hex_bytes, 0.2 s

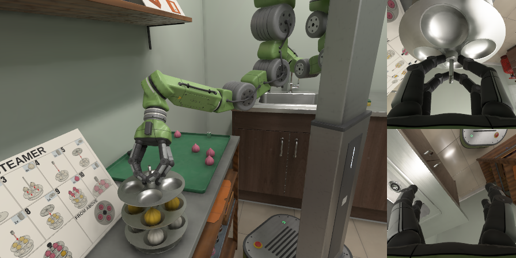R 492 278 1495, 0 100 0, -78 0 -63, 126, tips 18 -74 147, 18 74 147, -18 74 147, -18 -74 147. L -126 306 508, -8 80 -60, 99 0 -14, 18, tips 19 17 146, 18 -17 146, -18 -6 142, -18 5 142. Base. Camera 490, -2 33 94, 100 5 0

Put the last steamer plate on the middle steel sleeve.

800800800800800800000800800800800800800800800800800800800800800800800800800D8D7FE8568197FA7878258007B381E800851818800800800
